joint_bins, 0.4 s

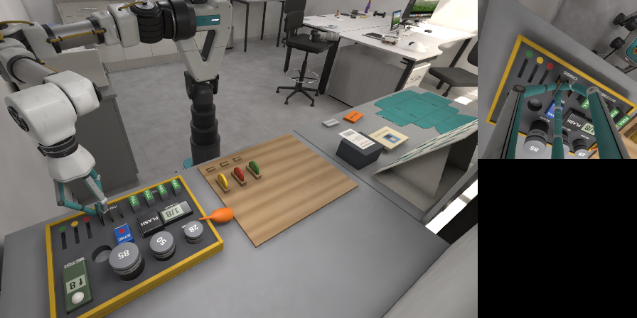R joints 74 83 -74 110 87 -88 -66, 480 -514 78, 0 1 -100, -4 100 1, 0, tips 0 -6 199, 3 4 199, -4 4 199. Torso joints 318. Base. Camera 979 -418 598, -63 41 -65, 51 86 5

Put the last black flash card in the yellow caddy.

125 129 127 127 128 134 125 83 128 128 128 128 128 128 128 128 128 128 128 128 128
